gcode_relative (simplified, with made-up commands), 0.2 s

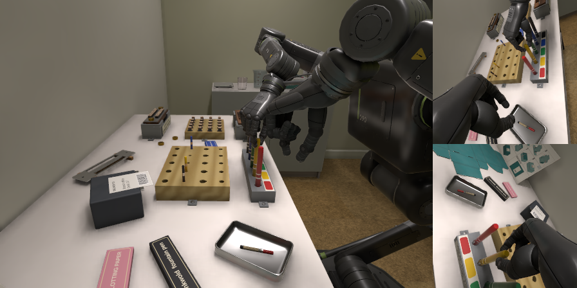R 409 4 143, 0 -1 -100, 73 69 0, 1, tips 15 35 124, 16 60 125, 7 44 66, -10 40 58, -21 40 53. L 387 243 223, 0 0 -100, -58 81 0, 5, tips 16 -32 124, 16 -62 125, 7 -43 75, -10 -40 66, -22 -39 60. Base. Camera 522 641 402, 1 -92 -39, -100 -1 1

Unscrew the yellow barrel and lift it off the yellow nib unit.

T1 G91 G1 X0.3 Y0.2 Z0.7 A0.1 B-0.1 C16.1 S0.0
T2 G91 G1 X0.0 Y0.0 Z0.0 A0.0 B0.0 C0.0 S5.6
